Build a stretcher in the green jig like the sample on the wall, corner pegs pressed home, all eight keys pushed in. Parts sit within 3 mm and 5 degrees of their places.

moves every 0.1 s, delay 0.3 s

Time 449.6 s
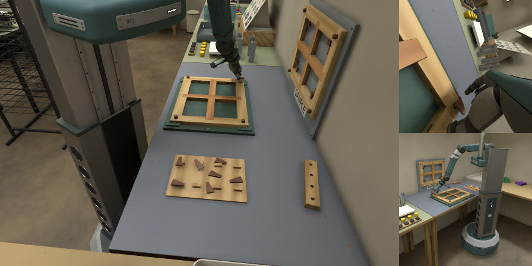C538 R551629528547588494511500599040t515511625i515589626m506544574e501502471

Rt500508500i500488500
Rt500499500i500498500
Rt500504499i500493499m500500499
Rt500501499i500497499m500500499
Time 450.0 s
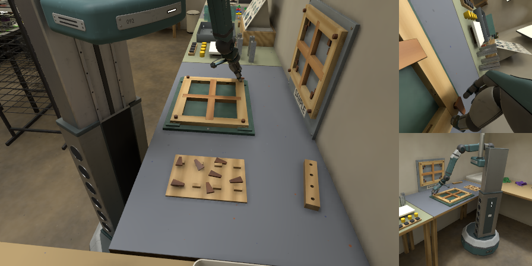C538 R551629528547588494511500599022t515523625i515575626m506544574e501502471

Rt500506499i500492499
Rt500501500i500499500m500500501
Rt500501500i500499500m500500501
Rt500499500
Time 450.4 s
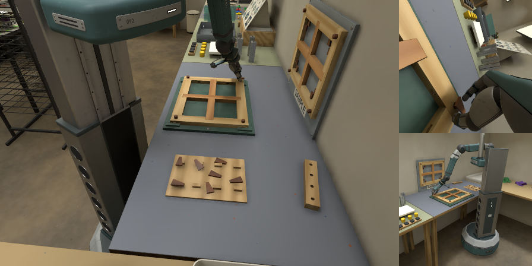C538 R551629528547588494511500599016t515525624i515569625m506544573e501502471

Rt500503500i500497500
hold
Ri500497500
Rt500503500i500496500
Rt500503500
Rt500503500i500496500
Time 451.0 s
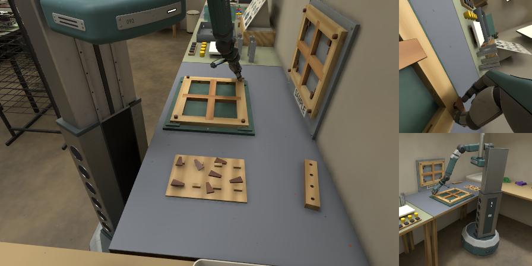C538 R551629528547588494511500599011t515528624i515566625m506543574e501502471

Rt500503500i500496500
Rt499503500i500496500
Rt499503500i500496500
Rt500499500i500499500
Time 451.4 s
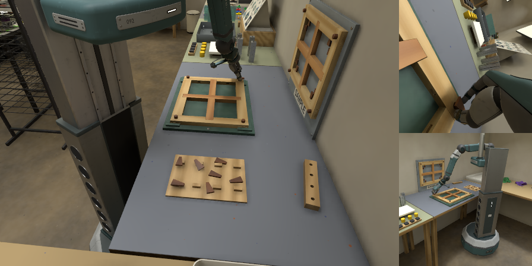C538 R551629528547588494511500599006t516532624i516562625m506543574e501502471

Rm500500499
Ri500500499
Rt500503500i500498500m500500498
Rt500503500i500498500
